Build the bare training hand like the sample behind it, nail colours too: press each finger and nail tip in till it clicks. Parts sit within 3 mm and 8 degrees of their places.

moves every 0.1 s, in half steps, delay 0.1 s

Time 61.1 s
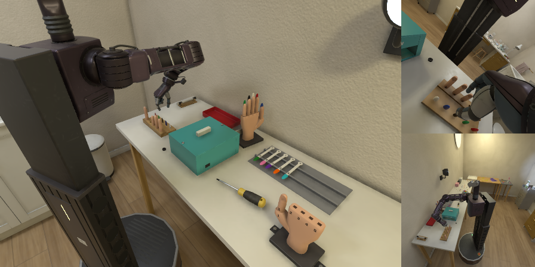C534 R444634509500600500421500438019t513517605i513562605m505536562r491534556l482533550e483559472

R496566498t500506500i500495500
R496560498t500506500i500495500
R498546499t500505500i500495500
R497530501t500505500i500495500
R497518501t500506500i500495500
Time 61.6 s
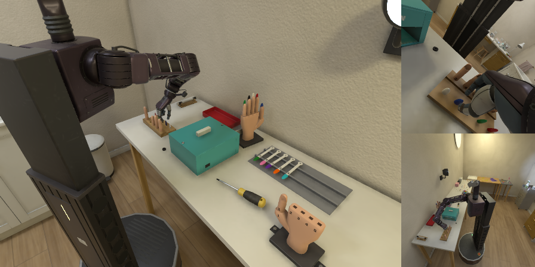C534 R444647509500600500421500438009t513525605i513555605m505536562r491534556l482533550e478569473

Rt500506500i501495500
Rt500506500i501495500
Rt500506499i501495500
Rt500506499i500495500
Rt500505500i500495500
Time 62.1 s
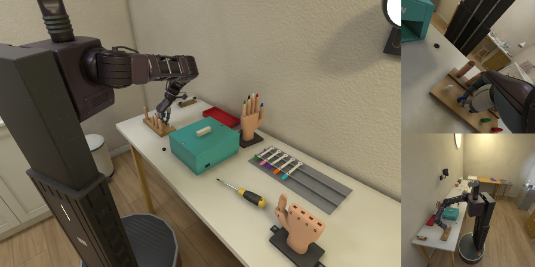C534 R444649509500600500421500438000t513533605i514548606m505536562r491534556l482533550e478570473

Rt499500500
Rt500504498i501494498r500500499
R498492499t501507496i502492496m500500497r500500497l500500498
R498484499t501509497i501494497l501500498
R496478498t501510497i501493498
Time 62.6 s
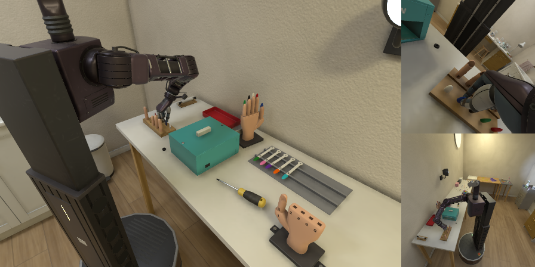C534 R444647509500600500421500438000t513534604i514545605m505536560r491534553l482533548e478569473

R496474498m500500497r500500498l501500498
R498456499i501491497r500500498
R498438499m500500497r500500498l500500498
R496430498
R496434498m500500498r500501498l500500498
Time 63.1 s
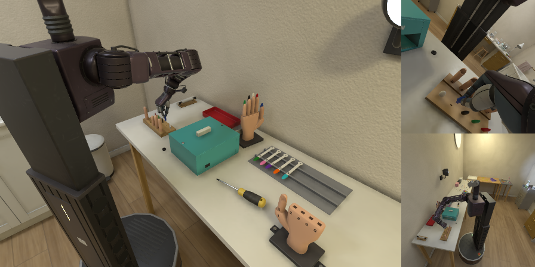C534 R444636509500600500421500438000t512535604i514545606m505536557r492534551l482533546e483560472

R496456500
hold
Rm500501499r500501499l500501499
R498500499
R499498497498502499500
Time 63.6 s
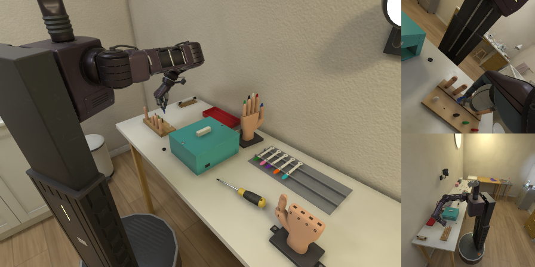C534 R444629509500600500421500438000t512535604i514545606m505537554r492535549l482534544e484557471

R506490485500508500500
R517480468500518500500
R536474442500532500500e566468433
R552472421500544500500e580460402
R558472409500552500500
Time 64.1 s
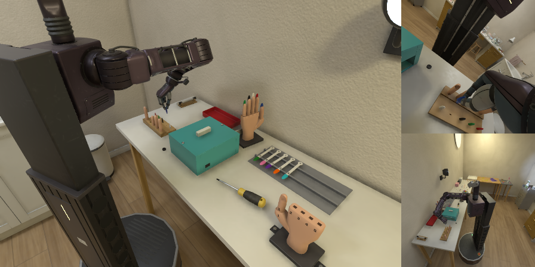C534 R453623496500600500408500461000t512535604i514545606m505537554r492535549l482534544e496551458

R557474406500554500500
R556480405498554499500
R557478406499554502500
R557478406499554502500e526508333
R557480406500554500500
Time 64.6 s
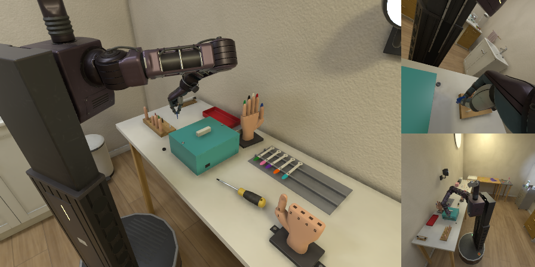C534 R467618473500600501400500506000t512535604i514545606m505537554r492535549l482534544e510547418

R556482408498554499500
R559482407498554499500
R559484407498554499500
R559484407498554499500e431532349
R559484407498554499500e420526371
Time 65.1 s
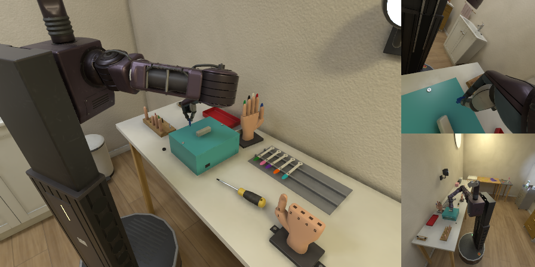C534 R483614449500600501415500552000t512535604i514545606m505537554r492535549l482534544e499554375

R560486405498554499500
R562486406499554502500
R561486408500554500500
R561486408498556499500e415510434
R561486408498554499500e426510451
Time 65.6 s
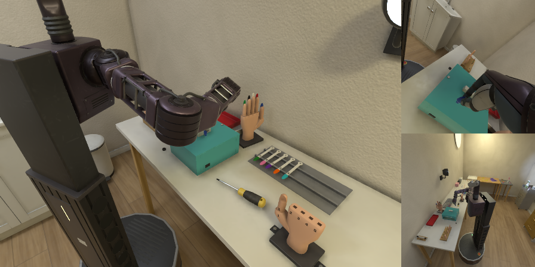C534 R499610424500600501451499587000t512535604i514545606m505537554r492535549l482534544e476558351

R561488408498554499500e437492461
R560488410498554499500e448476470
R563488409498554499500
R562488411498554499500
R560490410498556499500e466498486
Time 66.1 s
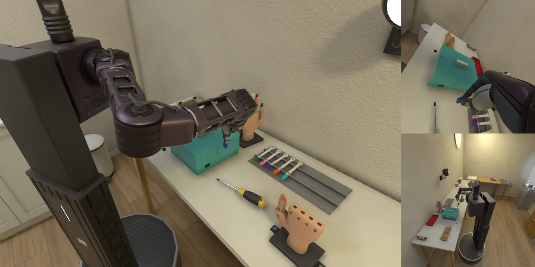C534 R517607396500600500504500600000t512535604i514545606m505537554r492535549l482534544e462555342

R560492410500554500500
R562492411500554500500
R563492409498554499500
R562494411498554499500e500498500
R560498410498556499500e508500502
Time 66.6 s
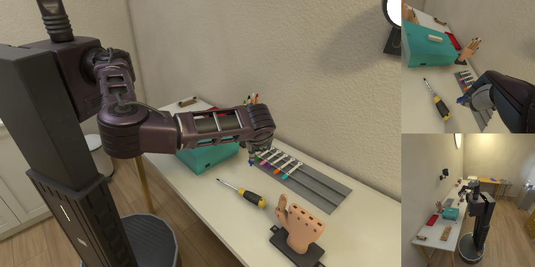C534 R531605373500600501547500588000t512535604i514545606m505537554r492535549l482534544e458554341

R558502413498554499500e513500505
R557506419498550499500t502508497r500501499e520500509
R544514440498538499500e522506510
R531520460498526499500
R516522483498514499500
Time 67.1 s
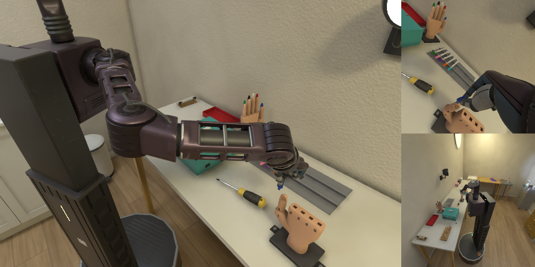C534 R544608354500600501578500563000t513534604i514545606m505537554r492536548l482534544e462554343

R505518498
hold
hold
hold
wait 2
R501500507
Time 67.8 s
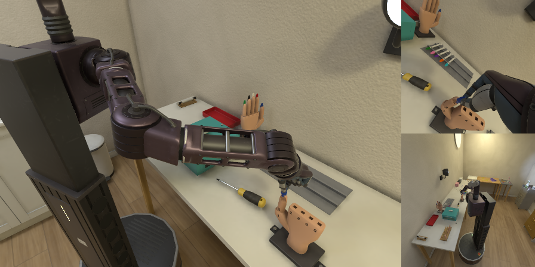C534 R545610353500600500579500562000t513534604i514545606m505537554r492536548l482534544e463555343

hold
hold
hold
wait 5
R500508504497510496500
R500518504498516492500
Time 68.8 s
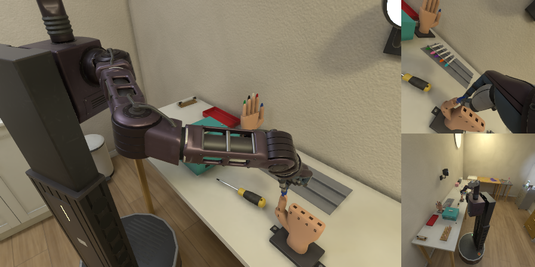C534 R545611354501600500580500560000t513534604i514545606m505537554r492536548l482534544e462555343

R498518504498512495500
R498512504
R500510504
R500506504
R499504502
